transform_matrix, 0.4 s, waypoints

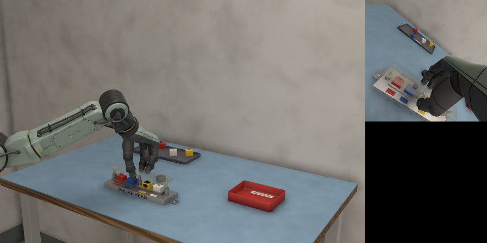R 373 -350 72, 0 0 -100, 95 -31 0, 34, tips 20 29 148, 31 81 150, 8 82 150, -14 49 74. Camera -851 -826 592, 93 26 -27, 27 -96 0
matrix: 0.312 0.950 0.002 0.373 0.950 -0.312 0.002 -0.350 0.002 0.001 -1.000 0.072; gripper: 0.034; thumb: 0.020 0.029 0.148; index: 0.031 0.081 0.150; middle: 0.008 0.082 0.150; ring: -0.014 0.049 0.074

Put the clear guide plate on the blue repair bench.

matrix: 0.311 0.950 0.003 0.426 0.950 -0.311 0.005 -0.368 0.005 0.002 -1.000 0.085; gripper: 0.019; thumb: 0.023 0.059 0.139; index: 0.029 0.064 0.145; middle: 0.007 0.066 0.144; ring: -0.014 0.049 0.070
